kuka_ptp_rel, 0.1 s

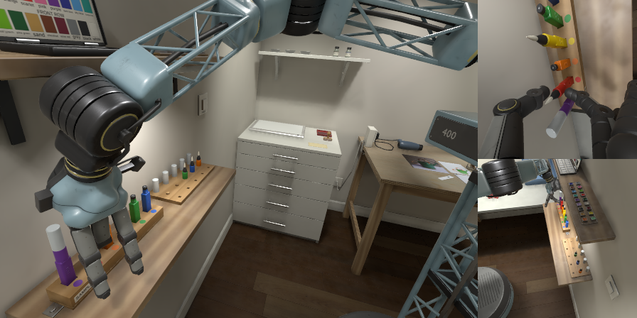R joints 22 76 61 84 79 -66 100, 916 89 116, 38 -26 -89, -74 49 -46, 27, tips 0 -27 176, 30 124 158, 0 24 178, -30 120 161. Torso joints 694. Base. Camera 643 451 443, -3 -91 -41, -100 0 7

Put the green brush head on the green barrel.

PTP_REL {A1 0.82, A2 -0.69, A3 0.03, A4 1.50, A5 0.18, A6 -0.24, A7 0.30}
GRIP(26.6)
